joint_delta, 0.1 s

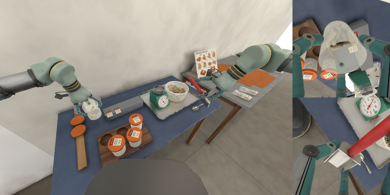R joints 125 61 -119 100 -80 79 -140, 504 -290 1046, 18 43 -89, 86 -50 -7, 89, tips 0 -11 147, 68 41 144, -54 42 145. L joints 104 60 -97 111 -117 101 59, 486 305 979, 16 -6 -99, 76 64 8, 70, tips 0 43 147, 37 -21 146, -38 -22 147. Torso joints 324. Base. Head 0 40. Camera 111 -1 1368, 76 0 -65, 0 -100 0

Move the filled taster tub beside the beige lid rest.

R500500500500500500500485t500522486i498490502m505479502 L454515495514479457524485t500493499i492505498m508505498 B500500500 E500500
